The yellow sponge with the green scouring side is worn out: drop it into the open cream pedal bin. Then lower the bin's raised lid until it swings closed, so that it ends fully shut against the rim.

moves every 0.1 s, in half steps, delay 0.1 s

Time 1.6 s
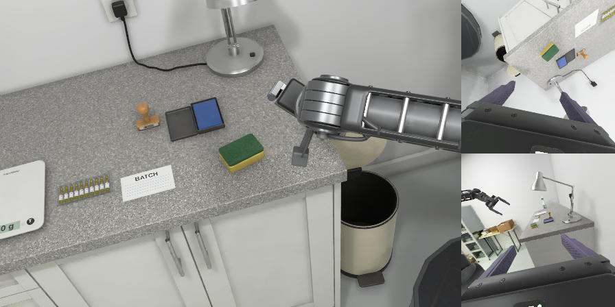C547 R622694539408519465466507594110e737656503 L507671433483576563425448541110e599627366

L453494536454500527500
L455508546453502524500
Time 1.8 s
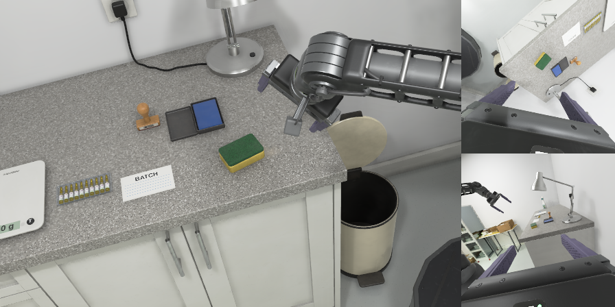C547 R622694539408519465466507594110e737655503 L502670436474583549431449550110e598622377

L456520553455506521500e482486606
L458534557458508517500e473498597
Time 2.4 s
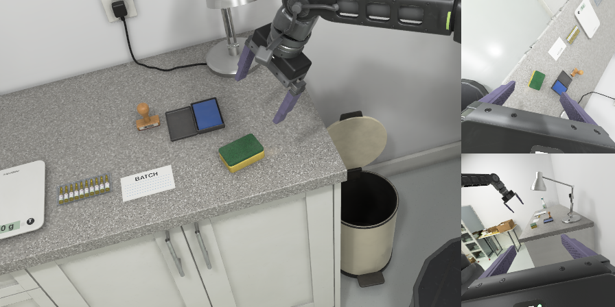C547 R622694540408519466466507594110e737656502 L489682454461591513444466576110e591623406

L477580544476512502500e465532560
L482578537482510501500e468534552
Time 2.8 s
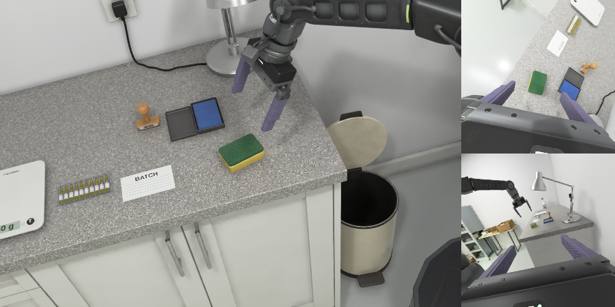C547 R622694540408519465466507594110e737656503 L484700464461592498452481585110e582630421

L495550517490506500500e480522525
L496536513494506499500
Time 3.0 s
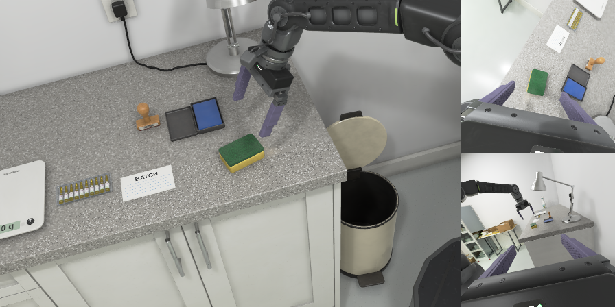C547 R622694540408519465466507594110e737656503 L483709468461592494455487588110e578635426

L499524506498504498500
hold
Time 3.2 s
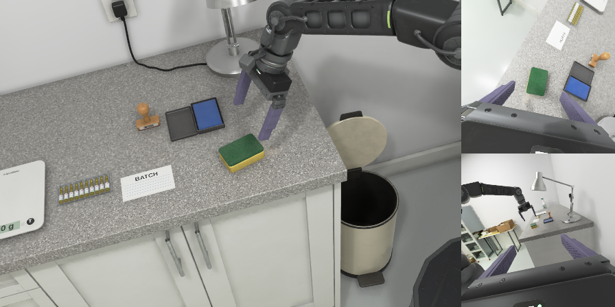C547 R622694540408519465466507594110e737655503 L482712469462592493457489589110e577636428

hold
hold
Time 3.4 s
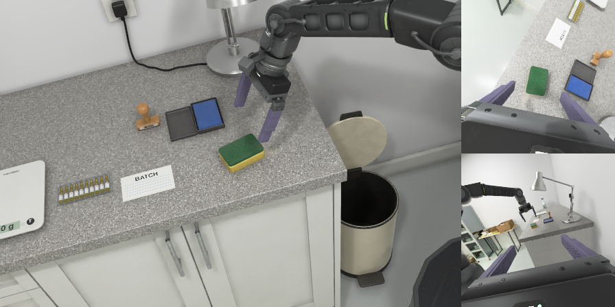C547 R622694540408519465466507594110e737655503 L482713470462592493457489590110e577636428

hold
R502498498
L501498496
hold
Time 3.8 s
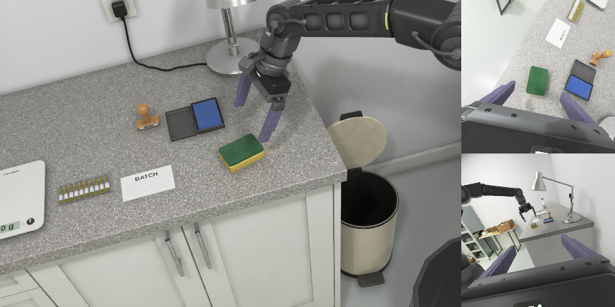C547 R622694540408519465466507594110e737655503 L482713469462592493457489590110e577636428

L501498496
hold
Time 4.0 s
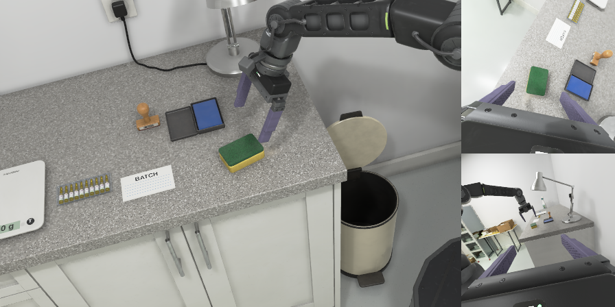C547 R622694540408519465466507594110e737655503 L482713469462592493457489590110e577636427

hold
L493520495
L483544493
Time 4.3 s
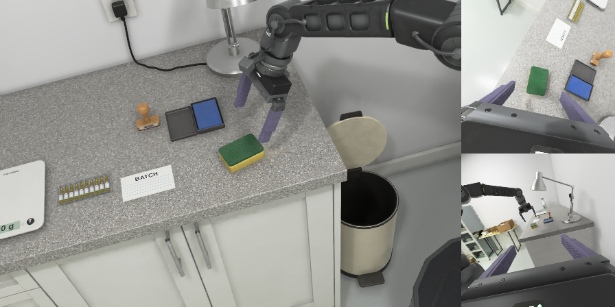C547 R622694540408519465466507594110e737655503 L482713469462592493457489590110e577636428

L474560492
L472564492500500500460
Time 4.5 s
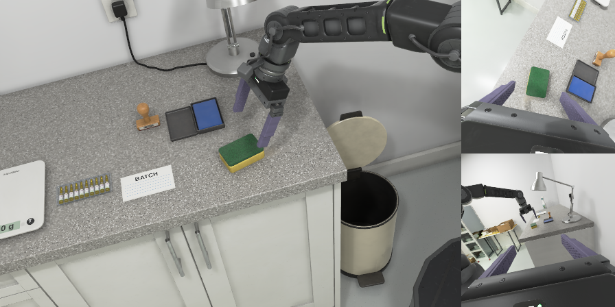C547 R622694540408519465466507594110e737655503 L480719468462592493457489590110e574639429

L476558492500500500460
L481546493500500502460
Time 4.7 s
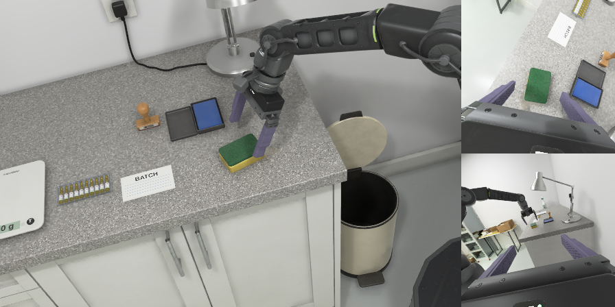C547 R622694540408519465466507594110e737655503 L477727468463592492456490589110e571643431

L485538494502500502460
L487530494502500500460
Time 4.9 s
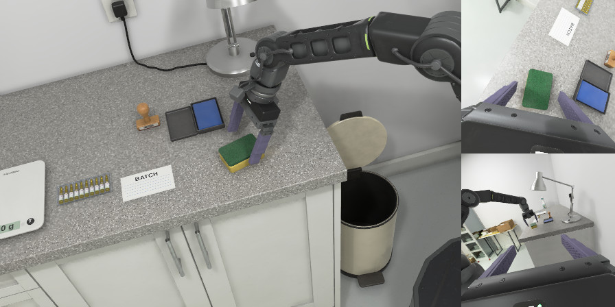C547 R622694540408519465466507594110e737655503 L475732467462592492456490589092e570645431

L493516495500500500460
L499504496500500500465
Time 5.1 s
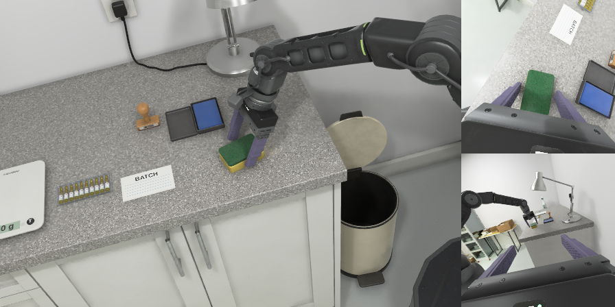C547 R622694540408519465466507594110e737655503 L473735467462592492456490589074e569646432

hold
hold
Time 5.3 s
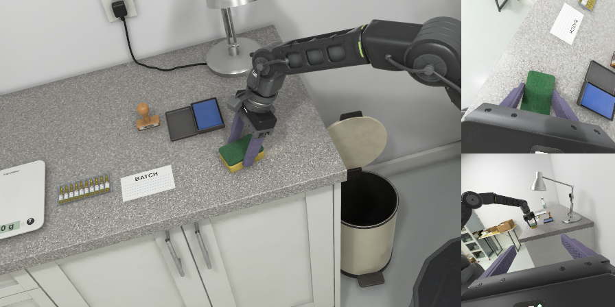C547 R622694540408519465466507594110e737655503 L473735467462592492456490589057e569646432

hold
hold
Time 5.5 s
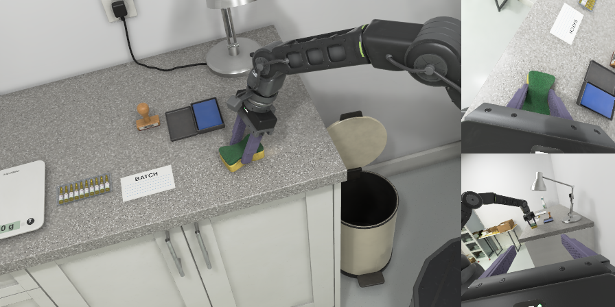C547 R622694540408519465466507594110e737655503 L473735467462592493456489589046e569646432

hold
L500496498500500500496
L502480498
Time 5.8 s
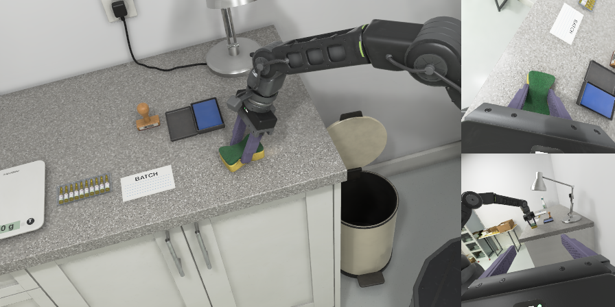C547 R622694540408519465466507594110e737655503 L473735467462592493456489589046e569646432

L506462499
L514446500
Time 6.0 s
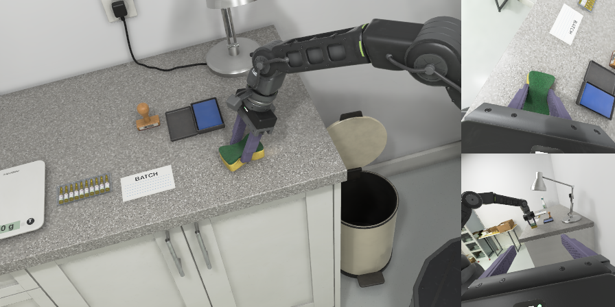C547 R622694540408519465466507594110e737655503 L473732467462592492456490589045e570645431

L522440499
L528448500
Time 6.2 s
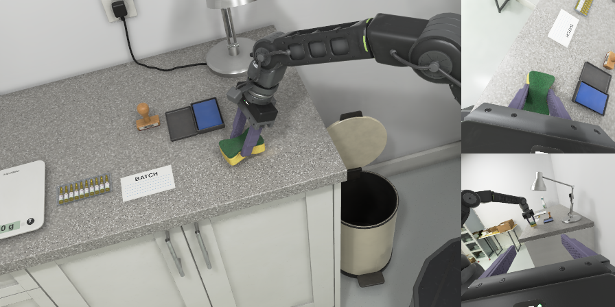C547 R622694540408519465466507594110e737655503 L475726467462592493457489589045e572641430

L528466500
L518482501
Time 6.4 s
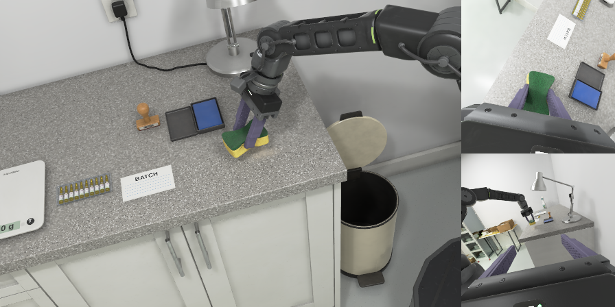C547 R622694540408519465466507594110e737655503 L478721467462592493457489589045e575638428

hold
hold
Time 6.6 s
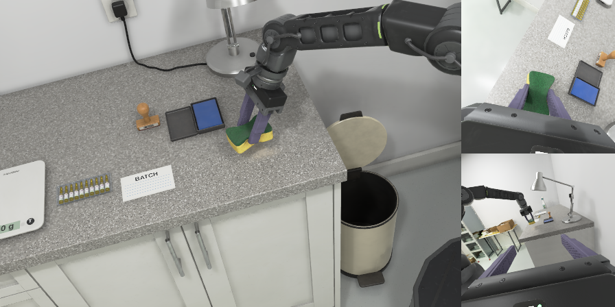C547 R622694540408519465466507594110e737655503 L480720468462592493457489589045e575638428

hold
L525496514502502500500
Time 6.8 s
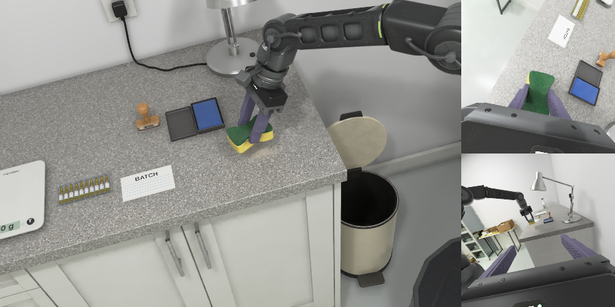C547 R622694540408519465466507594110e737655503 L480720468462592492456490589045e575638428

L552492532504504497500
L572488545504504497500
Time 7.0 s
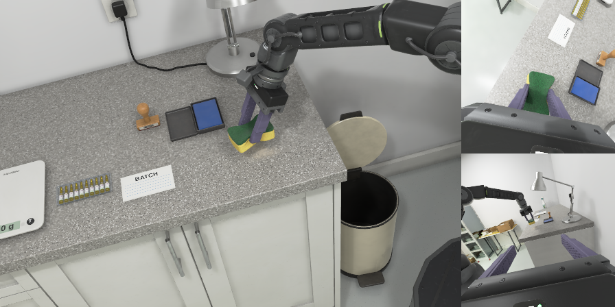C547 R622694540408519465466507594110e737655503 L484720470463593494457489590045e578636428

L583490552504504497500
L588494555503506495500
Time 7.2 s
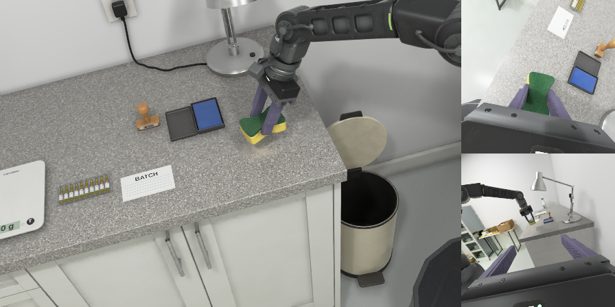C547 R622694540408519465466507594110e737655503 L492718476463593496459488590045e583633428

L590496557505506495500
L588498559505506495500
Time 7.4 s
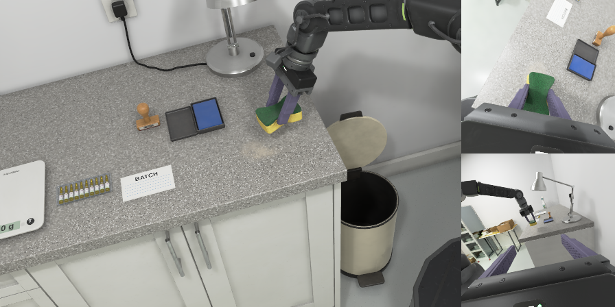C547 R622694540408519465466507594110e737655503 L502718482465594498461487591045e587630428

L590500561505506495500
L589506561505506495500
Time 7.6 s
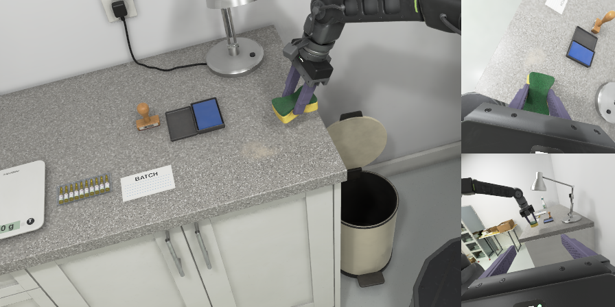C547 R622694540408519465466507594110e737655503 L512718489466594501463486592045e591629429

L586510559505506495500
L584518560505506495500
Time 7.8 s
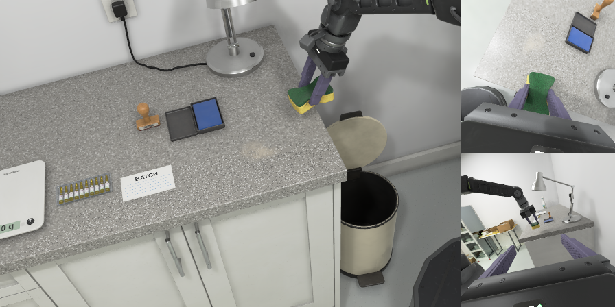C547 R622694540408519465466507594110e737655503 L522719496467594503465485592045e594628431

L582526560505506495500
L578536559506506497500
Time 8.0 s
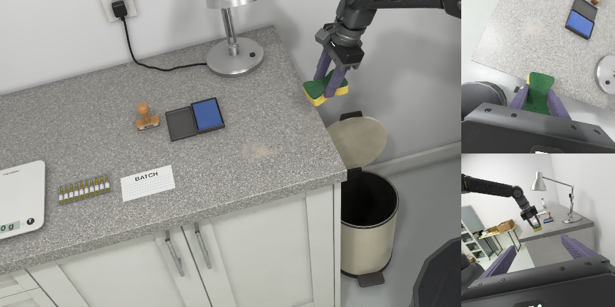C547 R622694540408519465466507594110e737655503 L531721503469595506466483593045e596628433

L576546557506506497500
L567558554505506495500
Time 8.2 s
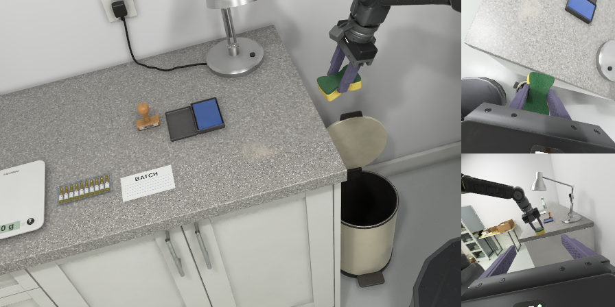C547 R622694540408519465466507594110e737655503 L540726510470595508469482593045e599630437

L558568550505506495500
L550580545506506497500
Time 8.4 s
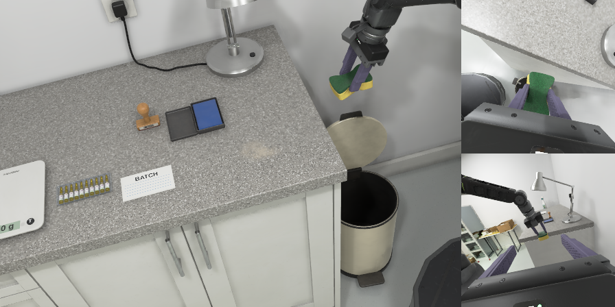C547 R622694540408519465466507594110e737655503 L547733516472595510470481594045e600632442

L540588538508506497500
L531594532508508497500
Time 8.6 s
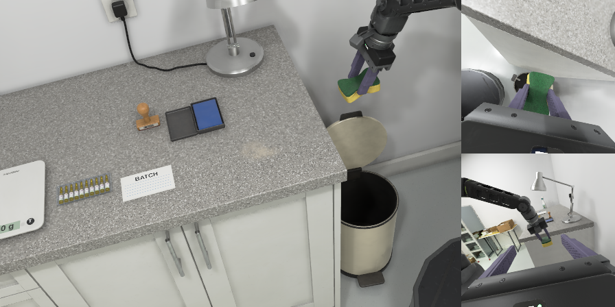C547 R622694540408519465466507594110e737655502 L553743521473596513472480594045e601636447

L524596527508506497500
L520598523508506497500
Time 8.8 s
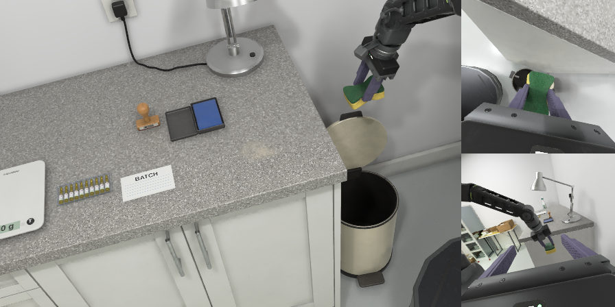C547 R622694540408519465466507594110e737655502 L556753525475596515474478594045e600641452

L515600518506508497500
L510602515506506497500
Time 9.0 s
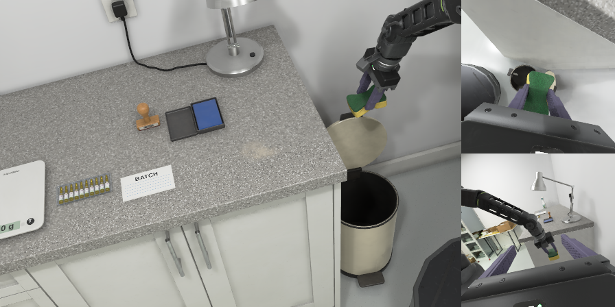C547 R622694540408519465466507594110e737655502 L558765528476595518476476594045e599647457

L508602513508506497500
L504604512508506499500
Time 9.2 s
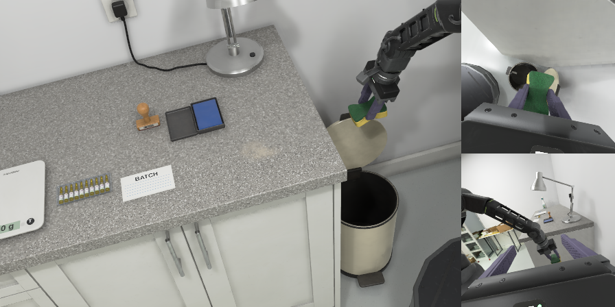C547 R622694540408519465466507594110e737655502 L559776529478595520478475594045e598654461

L502604510508506499500
L503602508508508497500
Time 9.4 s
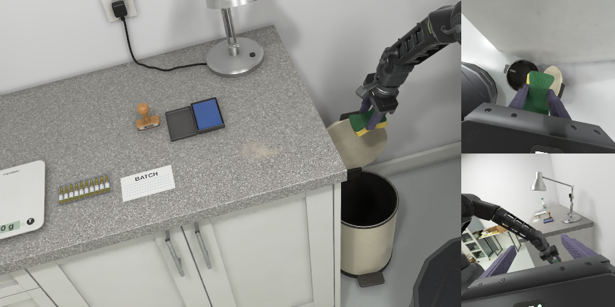C547 R622694540408519465466507594110e737655502 L560788531479595523480473594045e596662465

L501602508508508497500
L499604506508506499500
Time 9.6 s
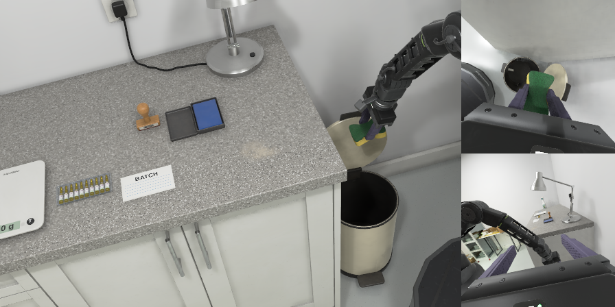C547 R622694540408519465466507594110e737655502 L561800532481595525482471594045e593671468

L499604504508506499500
L499602504508506499500
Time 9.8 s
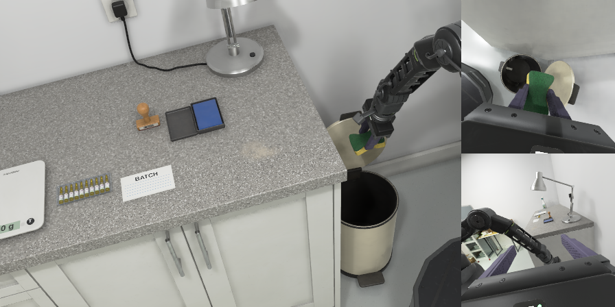C547 R622694540408519465466507594110e737655502 L561812533482594528484469594045e591681469

L497602505508506499500
L497600505506506499500
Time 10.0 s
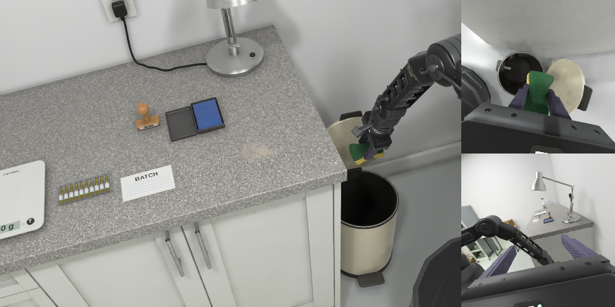C547 R622694540408519465466507594110e737655502 L561824533484594530485467593045e589692470

L496594503506504499500
L498574500
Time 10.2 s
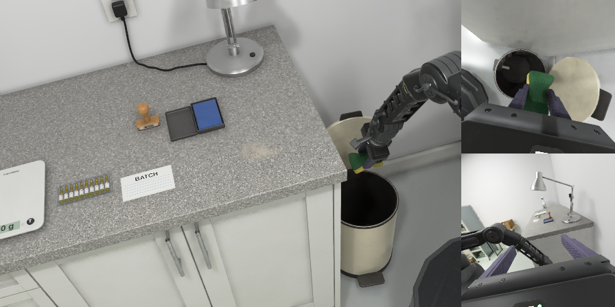C547 R622694540408519465466507594110e737655502 L560835534485594532487466593045e588703468

L498552498
L496526501
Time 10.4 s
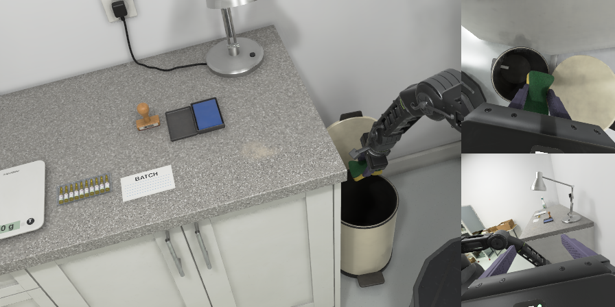C547 R622694540408519465466507594110e737655502 L560843534486593533487465593045e588710467

hold
hold
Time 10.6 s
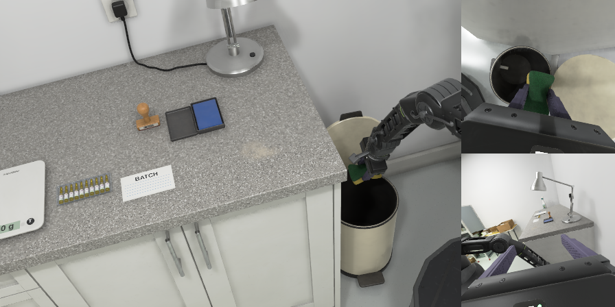C547 R622694540408519465466507594110e737655502 L560845534485593534487465593045e588712467

hold
hold
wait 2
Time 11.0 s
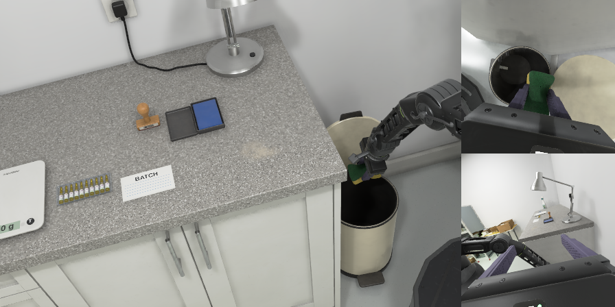C547 R622694540408519465466507594110e737655503 L560845534485593534487464593045e588712467

L500498500
hold
hold
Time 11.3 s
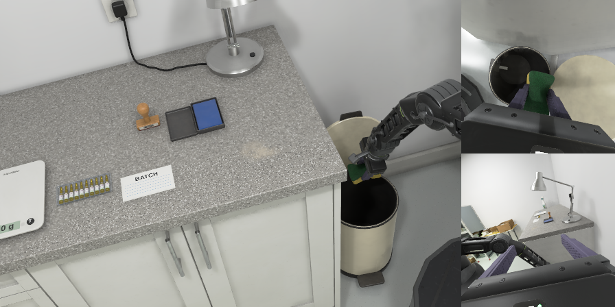C547 R622694540408519465466507594110e737655503 L560845534485593534487464593045e588712467

hold
R499502496 L500502498
R499512496e500516500 L500514498e498516498
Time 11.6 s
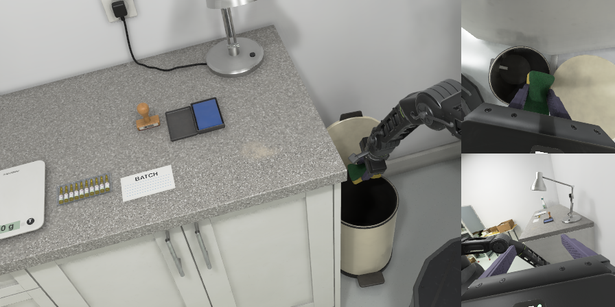C547 R622695540408519465466507594110e737655503 L560845534485593534487464593045e588712467

R502526498e500532500 L500528498e498530500
R502538498e500540500 L500538500e500542500
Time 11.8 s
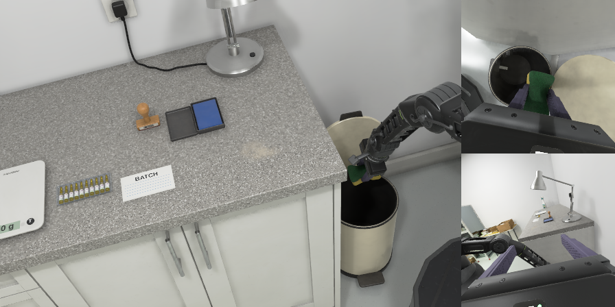C547 R622698540408519465466507594110e737659503 L560849534485593534487465593045e588716467

R500550498e501542504 L500546500e502552498
R499548496e501542504 L500548498e502552498
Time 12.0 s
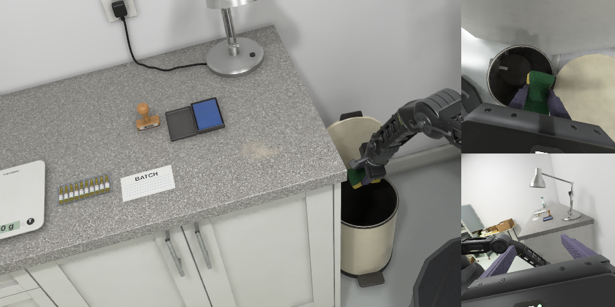C547 R622703540408519465466507594110e737664503 L560854534485593534487465593045e588722466

R501540496e500540500 L498540498e500544500
R502534498e500538500 L500534498e500536500
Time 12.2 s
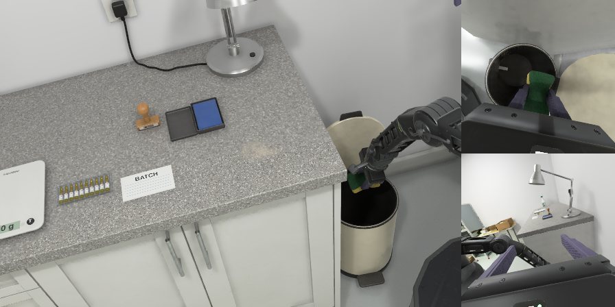C547 R622708540408518465466507594110e737668503 L560859534485593534487465593045e588727466

R500534498e500536500 L500534500e500536500
R500536498e500538500 L500536500e500538500
